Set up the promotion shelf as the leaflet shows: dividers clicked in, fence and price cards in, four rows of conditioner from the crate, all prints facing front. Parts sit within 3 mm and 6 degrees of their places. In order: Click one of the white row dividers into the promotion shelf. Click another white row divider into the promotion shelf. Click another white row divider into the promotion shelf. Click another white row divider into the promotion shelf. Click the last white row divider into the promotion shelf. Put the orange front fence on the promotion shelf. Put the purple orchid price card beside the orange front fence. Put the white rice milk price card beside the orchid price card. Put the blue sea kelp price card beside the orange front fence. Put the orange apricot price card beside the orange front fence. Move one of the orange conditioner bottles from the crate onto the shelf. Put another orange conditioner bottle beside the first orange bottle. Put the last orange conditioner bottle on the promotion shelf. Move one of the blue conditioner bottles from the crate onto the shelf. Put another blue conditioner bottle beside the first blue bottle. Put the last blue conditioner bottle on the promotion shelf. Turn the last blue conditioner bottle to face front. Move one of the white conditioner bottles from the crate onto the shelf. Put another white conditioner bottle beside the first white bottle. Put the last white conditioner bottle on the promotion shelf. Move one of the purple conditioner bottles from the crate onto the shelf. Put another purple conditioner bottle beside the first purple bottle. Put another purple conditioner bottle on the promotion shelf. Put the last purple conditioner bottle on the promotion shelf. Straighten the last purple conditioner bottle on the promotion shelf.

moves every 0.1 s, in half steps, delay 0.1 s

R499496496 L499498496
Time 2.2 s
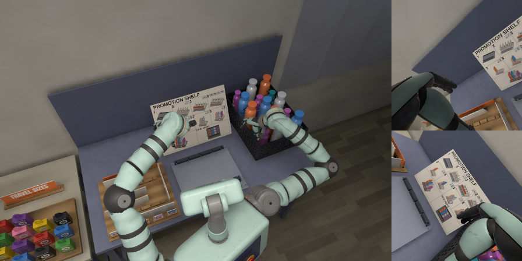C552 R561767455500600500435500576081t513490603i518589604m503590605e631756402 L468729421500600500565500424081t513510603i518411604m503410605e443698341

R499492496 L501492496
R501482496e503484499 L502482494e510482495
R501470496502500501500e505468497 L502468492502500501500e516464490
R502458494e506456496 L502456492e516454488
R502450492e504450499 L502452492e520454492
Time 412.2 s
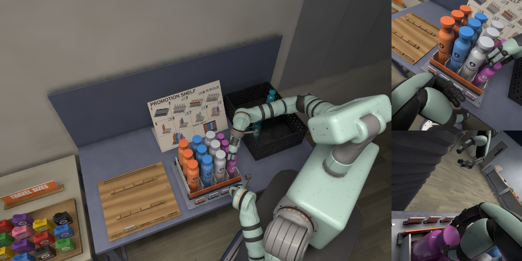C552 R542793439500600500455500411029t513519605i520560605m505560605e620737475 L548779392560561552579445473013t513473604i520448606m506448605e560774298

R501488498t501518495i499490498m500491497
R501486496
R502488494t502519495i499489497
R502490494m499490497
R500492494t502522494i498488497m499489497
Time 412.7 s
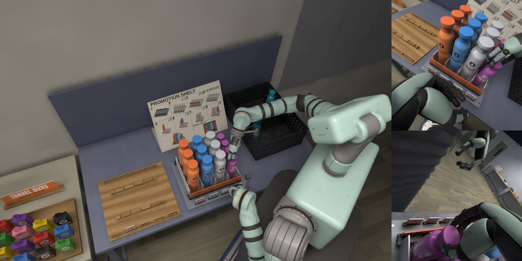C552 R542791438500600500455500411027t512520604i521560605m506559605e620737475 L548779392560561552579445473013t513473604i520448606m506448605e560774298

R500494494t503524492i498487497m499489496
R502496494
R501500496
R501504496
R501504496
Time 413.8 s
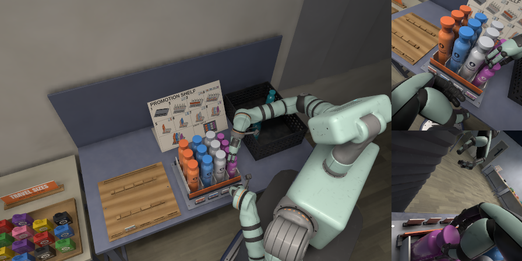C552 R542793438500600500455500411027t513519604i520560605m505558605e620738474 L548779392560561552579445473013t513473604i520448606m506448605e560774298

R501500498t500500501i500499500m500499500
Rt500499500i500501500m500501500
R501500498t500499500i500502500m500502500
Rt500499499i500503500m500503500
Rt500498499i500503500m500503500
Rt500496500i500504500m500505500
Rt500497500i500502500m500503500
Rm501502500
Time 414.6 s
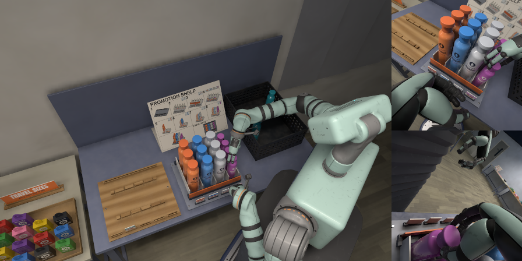C552 R542793438500600500455500411035t513515604i521564605m505563605e620738474 L548779392560561552579445473013t513473604i520448606m506448605e560774298

Rt501500500
Rt500501500i499499500
R501494498
hold
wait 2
R501484498
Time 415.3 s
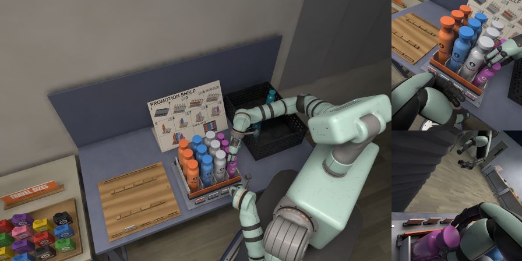C552 R542793438500600500455500411037t513515604i520564605m506564605e620738474 L548779392560561552579445473013t513473604i520448606m506448605e560774298

R501468498
R501444498
R501424498
R502414501
R501410509
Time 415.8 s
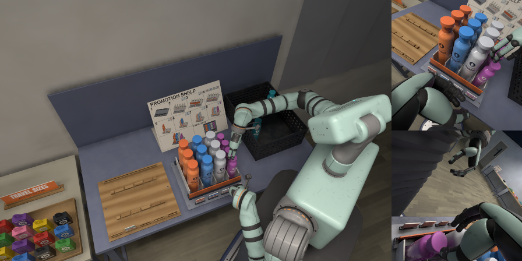C552 R542782438500600500455500411037t513515604i520564605m506564605e620733477 L548779392560561552579445473013t513473604i520448606m506448605e560774298

R504418527
R506432546
R508456572e517470512
R512476592
R514490605
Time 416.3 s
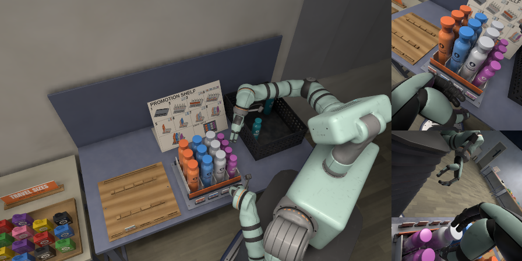C552 R543762449500600500455500411037t513515604i520564605m506564605e623722482 L548779391560561552579445473013t513473604i520448606m506448605e560774298

R515496610
R514498599
R511498581
R507496557
R505498535
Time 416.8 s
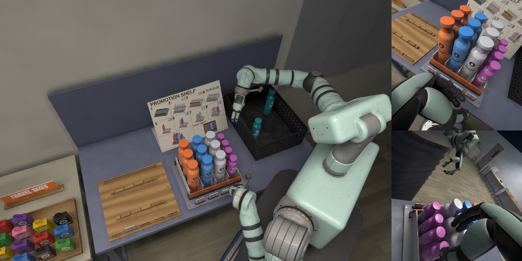C552 R547761477499600499455499411037t513515604i520564605m506564605e625715484 L548779392560561552579445473013t513473604i520448606m506448605e560774298

R503498516
hold
hold
hold
hold
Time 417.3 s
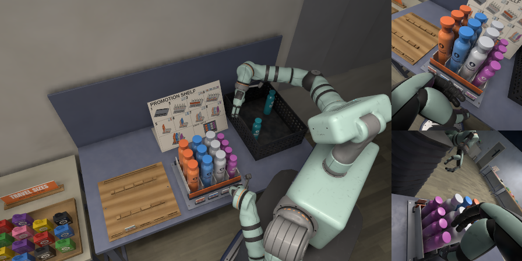C552 R548762482500600500455500411037t513515604i520564605m506564605e625714484 L548779392560561552579445473013t513473604i520448606m506448605e560774298

hold
hold
hold
hold
hold
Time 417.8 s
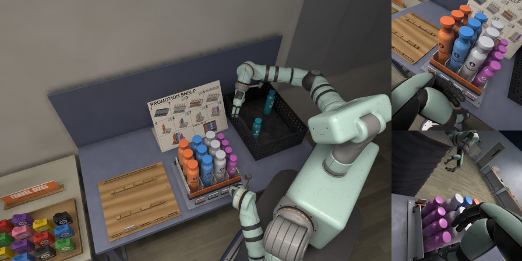C552 R548762482500600500455500411037t513515604i520564605m506564605e625714484 L548779392560561552579445473013t513473604i520448606m506448605e560774298

hold
hold
hold
hold
hold
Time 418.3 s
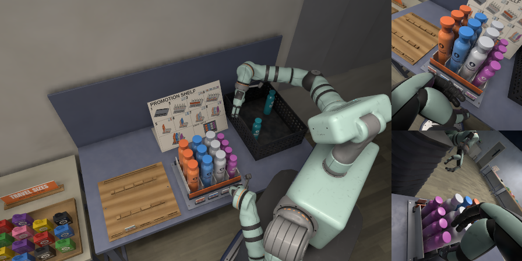C552 R548762482500600500455500411037t513515604i520564605m506564605e625714484 L548779392560561552579445473013t513473604i520448606m506448605e560774298

done
